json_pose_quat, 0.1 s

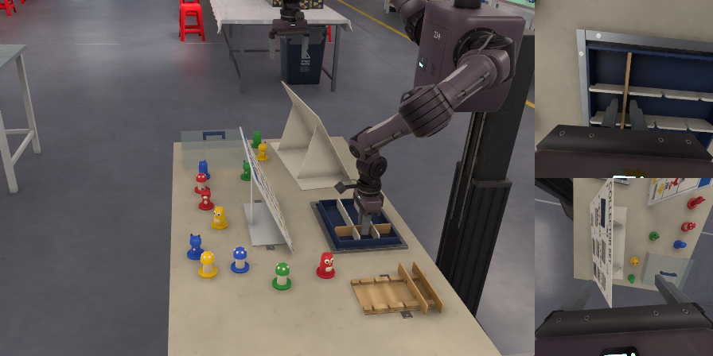R 496 -341 414, 0 0 -100, 95 31 0, 110. L 326 170 29, 0 0 -100, 5 -100 0, 20. Base. Camera 755 1404 840, -10 -88 -46, -99 10 3
{"right": {"position": [0.496, -0.341, 0.414], "rotation": [0.000, -0.588, -0.809, 0.000], "gripper": 0.110}, "left": {"position": [0.326, 0.170, 0.029], "rotation": [0.001, -1.000, -0.026, 0.001], "gripper": 0.020}, "base": [0.000, 0.000, 0.000]}

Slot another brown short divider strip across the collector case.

{"left": {"position": [0.326, 0.170, 0.036], "rotation": [-0.001, -1.000, -0.031, 0.000]}}
